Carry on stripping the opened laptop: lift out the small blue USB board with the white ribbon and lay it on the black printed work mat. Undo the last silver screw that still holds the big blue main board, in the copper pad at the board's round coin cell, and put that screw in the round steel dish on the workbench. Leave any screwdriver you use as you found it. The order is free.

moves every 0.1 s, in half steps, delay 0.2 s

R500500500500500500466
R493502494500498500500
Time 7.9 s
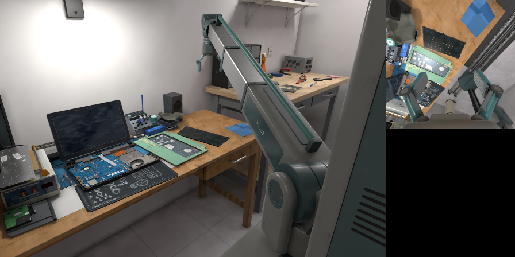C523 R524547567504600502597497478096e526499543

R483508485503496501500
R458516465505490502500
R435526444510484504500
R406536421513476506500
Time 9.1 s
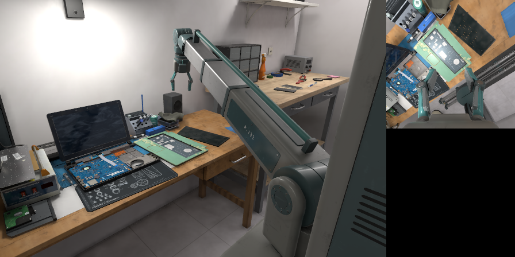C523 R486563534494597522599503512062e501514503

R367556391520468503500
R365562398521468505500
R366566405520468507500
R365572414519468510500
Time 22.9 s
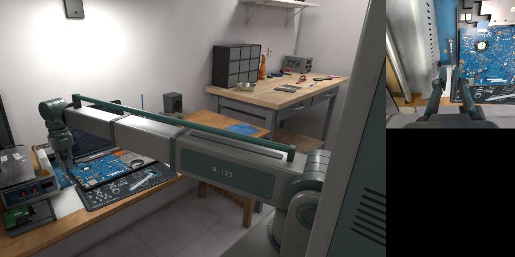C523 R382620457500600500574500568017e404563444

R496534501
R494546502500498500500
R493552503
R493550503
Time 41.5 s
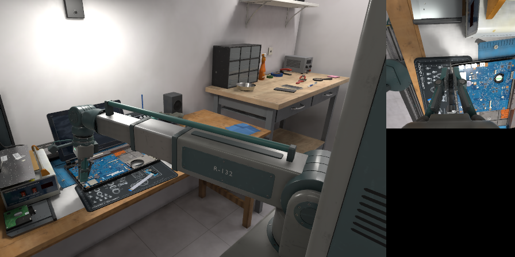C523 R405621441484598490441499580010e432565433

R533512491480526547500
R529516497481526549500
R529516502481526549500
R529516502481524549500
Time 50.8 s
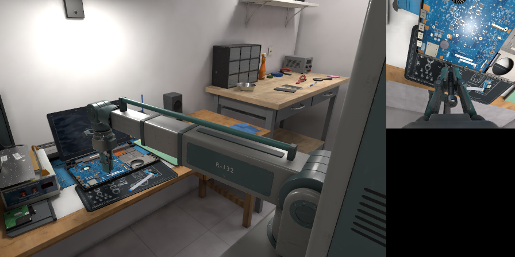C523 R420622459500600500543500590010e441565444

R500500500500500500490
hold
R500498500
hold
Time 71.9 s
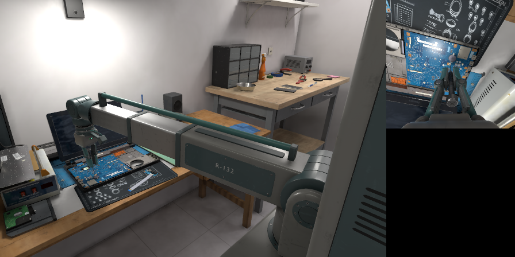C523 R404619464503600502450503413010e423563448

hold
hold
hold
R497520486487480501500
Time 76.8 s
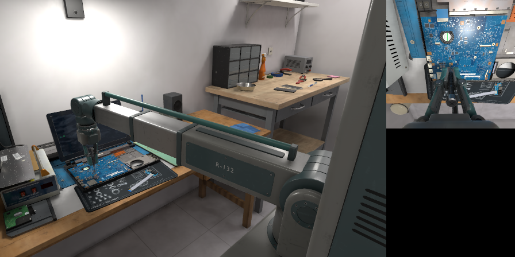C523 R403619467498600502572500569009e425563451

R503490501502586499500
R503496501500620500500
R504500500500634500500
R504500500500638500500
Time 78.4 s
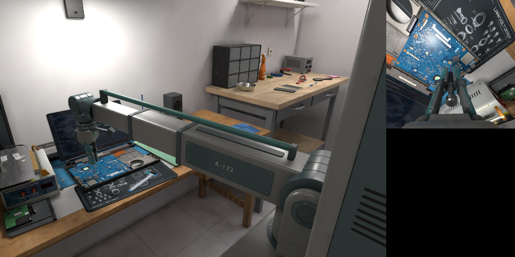C523 R405617465503600498483499402009e423561452

R497500497500640500500
R495500498500640500500
R496500500500642500500
R494500500500642500500
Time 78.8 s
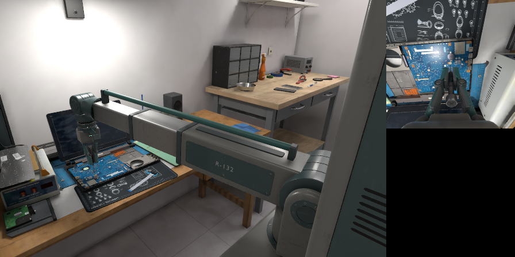C523 R404617465501600497418499442009e424561452

R494500500500640500500
R494500502500640500500
R496500501500640500500
R497500503500640500500
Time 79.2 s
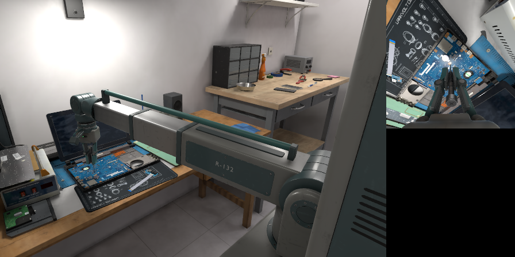C523 R403617465498600497402499517009e425561452

R497500503500640500500
R498500505500640500500
R500500504500640500500
R500500506500640500500
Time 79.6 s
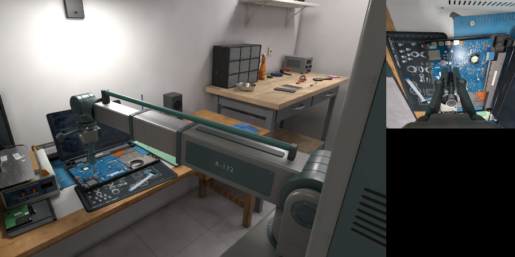C523 R403617465497600499442499582009e425561451

R500500504500634500500
R500500504500596500500
R501500502500554500500
hold
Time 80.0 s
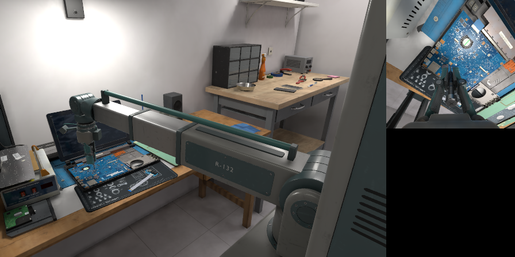C523 R403617466497600502516499599009e425561451

hold
hold
hold
R500504500501500502500
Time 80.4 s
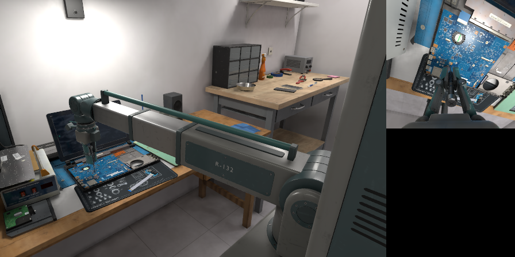C523 R403617466498600502539499592009e424561451

R499508498501500504500
R500510500
R500508500
R500506500501500502500
R500506500
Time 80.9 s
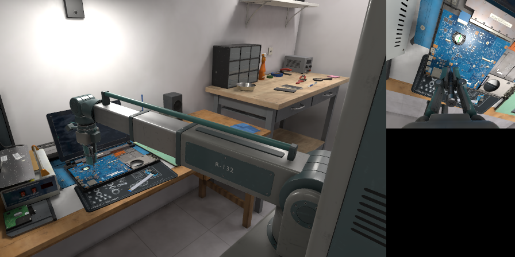C523 R403618466496600503539499592009e425562450

hold
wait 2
R500508500
R497516499500494500500
R497516499502462499500
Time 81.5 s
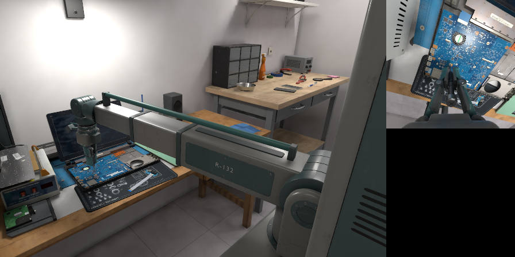C523 R403619466495600503539499592009e426563450

R497516497502424499500
R497516499500394500500
R497516499500380500500
R496516501500376500500
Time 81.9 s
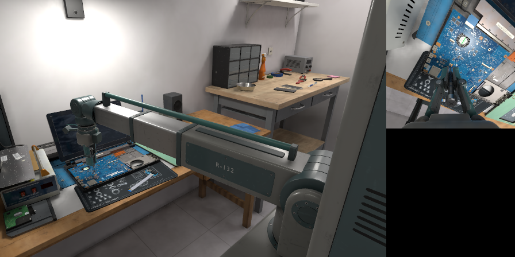C523 R403619466495600503517498599009e425563450

R496516501500374500500
R494516502500374500500
R493516503500378500500
R492516501501396502500
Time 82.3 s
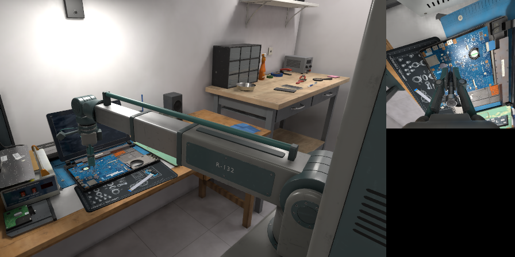C523 R403619465495600498451499587009e425563451

R492516501501416504500
R492516501501432504500
R492516501501440504500
R492516501500442504500
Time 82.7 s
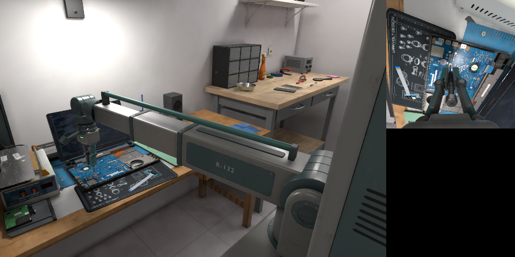C523 R403619465498600496412500548009e424563453

R494516500500444504500
R494516500500444506500
R493516498500444506500
R493516498500444504500
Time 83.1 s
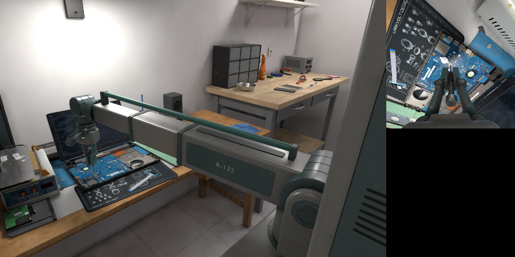C523 R403619465500600495402501518009e423563453

R493516498500444504500
R493516498498444505500
R493516498498444505500
R492516497498444505500
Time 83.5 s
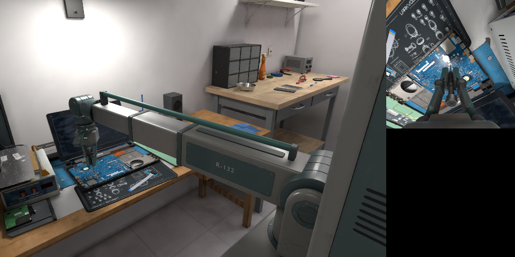C523 R403619465501600496401501488009e423563453

R494516496497444503500
R494516496497444503500
R494516496497444503500
R494516496497442503500
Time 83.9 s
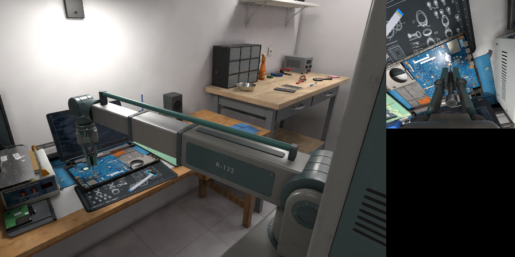C523 R403619465503600496409501459009e422563453

R496516495497442503500
R496516495495444504500
R496516495495444504500
R496516495494444502500
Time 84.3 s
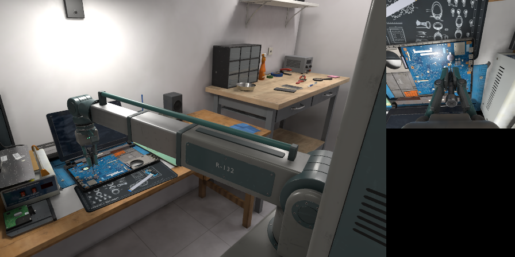C523 R404619465504600497426501433009e422563452

R495516493496446501500
R495516493496460501500
hold
hold
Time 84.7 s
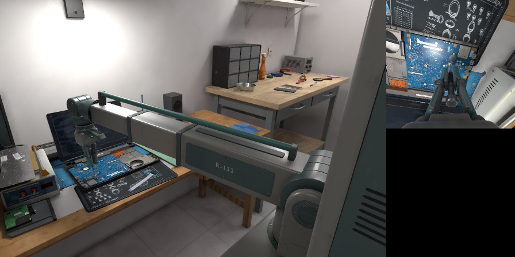C523 R404619465505600498448501414009e421563452

hold
hold
hold
hold
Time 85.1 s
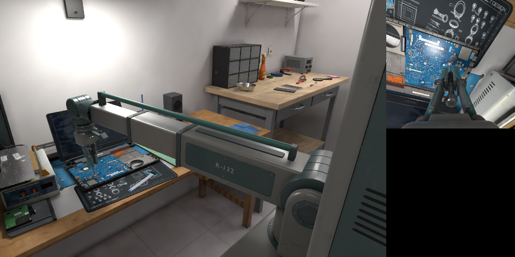C523 R404619465505600499454501411009e421563451

hold
R498516494494480502500
R498516494494462502500
R498516494494446502500
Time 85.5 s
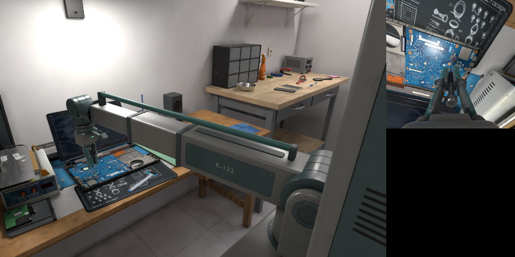C523 R404619465505600499454501411009e421563451

R500516494494442500500
R500516494494440500500
R500516494494438500500
R500516494496438500500
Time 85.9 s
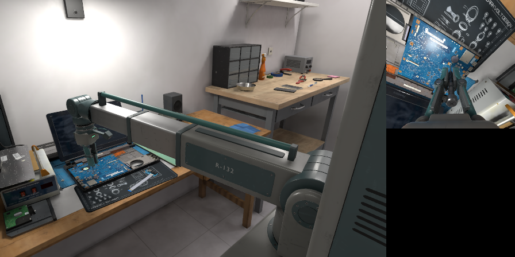C523 R404619465505600500479501402009e422563451

R500516494496438500500
R502516495495440498500
R502516495493440498500
R502516495495440498500
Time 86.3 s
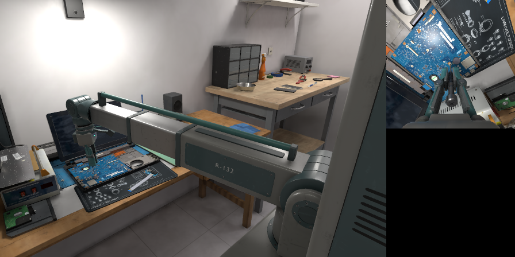C523 R404619465505600502512501401009e422563450

R502516495495438498500
R503516497495438498500
R503516497494438496500
R503516497494440496500
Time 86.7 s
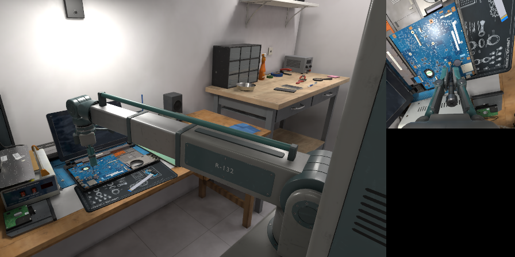C523 R404619465504600504544501410009e422563449

R503516497496440495500
R505516496497440497500
R506516498497440497500
R506516498497440497500
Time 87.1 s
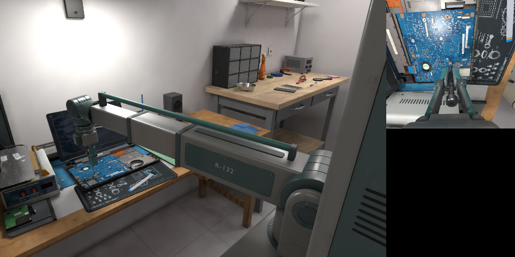C523 R404619466504600505571501429009e423563449

R504516500496438495500
R504516500496438495500
R504516500498440494500
R504516500498440494500
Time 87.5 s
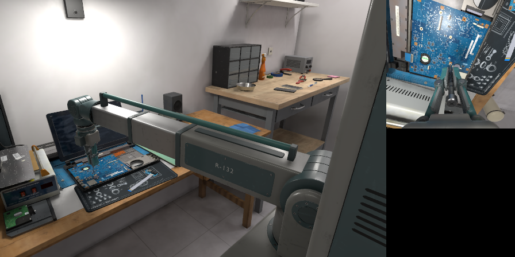C523 R404619466501600506590501456009e424563449

R504516500498440494500
R504516500498440494500
R505516502498440494500
R503516503500440494500
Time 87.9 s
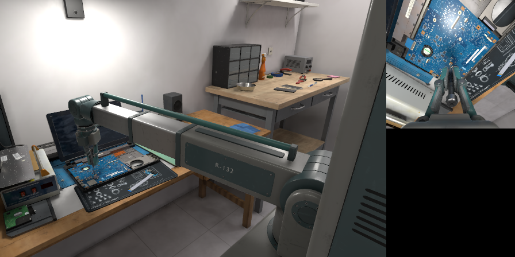C523 R404619466500600506599501487009e424563449

R503518503500438496500
R503516503500438496500
R503516503500440496500
R503516503502440495500
